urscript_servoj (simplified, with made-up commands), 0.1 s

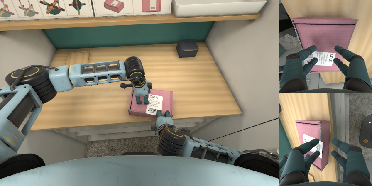R joints 4 38 -69 140 -18 -98 -104, 297 -102 91, 57 -5 -82, -82 7 -57, 31, tips 19 -23 131, 19 24 131, -19 23 131, -19 -23 131. L joints 68 21 -90 97 -110 72 70, 418 -29 98, 2 -21 -98, 99 -11 5, 44, tips 19 30 131, 19 -30 131, -19 -29 131, -19 30 131. Torso joints 824. Base. Head 0 60. Camera 120 0 647, 50 0 -86, 0 -100 0
right: servoj([0.0776, 0.6603, -1.2118, 2.4478, -0.3073, -1.7123, -1.8214])
right: rq_move(185)
right: set_thumb([0.019, -0.023, 0.131])
right: set_index([0.019, 0.024, 0.131])
right: set_middle([-0.019, 0.023, 0.131])
right: set_ring([-0.019, -0.023, 0.131])
left: servoj([1.1850, 0.3618, -1.5688, 1.6851, -1.9170, 1.2646, 1.2156])
left: rq_move(155)
left: set_thumb([0.019, 0.030, 0.131])
left: set_index([0.019, -0.030, 0.131])
left: set_middle([-0.019, -0.029, 0.131])
left: set_ring([-0.019, 0.030, 0.131])
set_torso([0.824])
set_base([0.000, 0.000, 0.0000])
set_head([-0.0014, 1.0400])

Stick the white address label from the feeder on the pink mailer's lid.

right: servoj([0.1103, 0.5666, -1.2134, 2.3519, -0.3079, -1.7155, -1.8251])
right: rq_move(204)
right: set_thumb([0.019, -0.018, 0.130])
right: set_index([0.019, 0.017, 0.129])
right: set_middle([-0.019, 0.016, 0.129])
right: set_ring([-0.019, -0.016, 0.129])
left: servoj([1.1358, 0.5104, -1.5535, 1.7828, -1.9046, 1.1779, 1.1556])
left: rq_move(156)
left: set_middle([-0.019, -0.030, 0.131])
set_base([0.000, 0.000, 0.0003])
